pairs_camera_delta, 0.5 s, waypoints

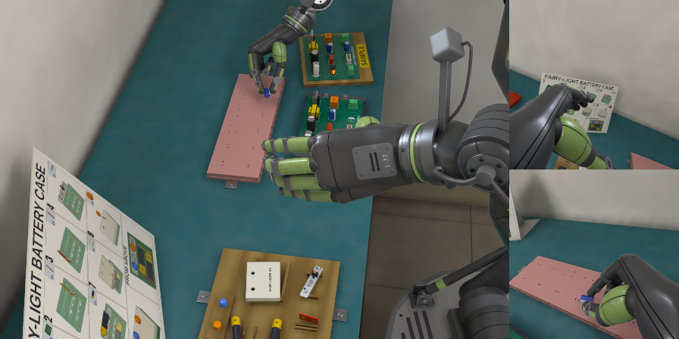R 25 -175 1535, -1 100 4, -100 -1 8, 1, tips 15 34 125, 16 57 126, 6 43 69, -10 40 61, -21 40 56. L 74 -37 820, -24 -17 96, 94 -28 19, 96, tips 15 12 123, 21 -106 124, 4 -106 125, -13 -107 122, -28 -104 102. Base. Camera 1022, -5 -70 -71

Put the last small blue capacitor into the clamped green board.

R: position x=+38 y=-6 z=-31 rotation rx=+18.7 ry=-17.5 rz=-14.1 grip=-1 thumb thumb_x=+1 thumb_y=+6 thumb_z=-1 index index_x=+1 index_y=-7 index_z=-2 middle middle_x=+0 middle_y=+0 middle_z=-2 ring ring_x=+0 ring_y=+1 ring_z=-1 little little_x=+0 little_y=+0 little_z=-1 | L: position x=+0 y=+0 z=+0 rotation rx=+0.0 ry=+0.1 rz=-0.1 | base forward=+0 left=+0 turn_left=+0.0
